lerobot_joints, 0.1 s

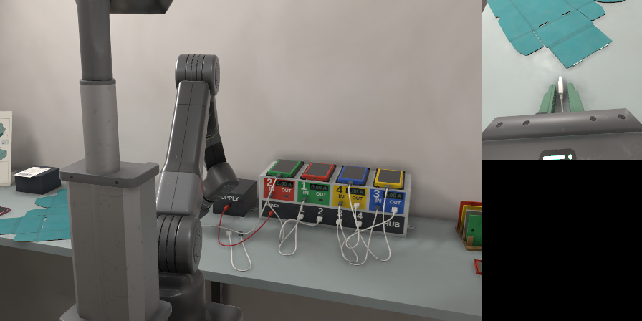R joints -10 50 84 60 55 -121, 541 215 16, 0 72 -69, 100 1 0, 19. Torso joints 451. Base. Camera -848 -440 641, 92 29 -27, 31 -95 1
{"j1.pos": -10.3, "j2.pos": 49.7, "j3.pos": 84.0, "j4.pos": 59.7, "j5.pos": 55.2, "j6.pos": -120.5, "grip.pos": 18, "t1.pos": 451.4, "forward.pos": 0.0, "left.pos": 0.0, "turn_left.pos": 0.0}

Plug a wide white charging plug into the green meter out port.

{"j1.pos": -10.3, "j2.pos": 49.7, "j3.pos": 84.0, "j4.pos": 59.7, "j5.pos": 55.2, "j6.pos": -120.5, "grip.pos": 0, "t1.pos": 451.4, "forward.pos": 0.1, "left.pos": 0.0, "turn_left.pos": 0.0}
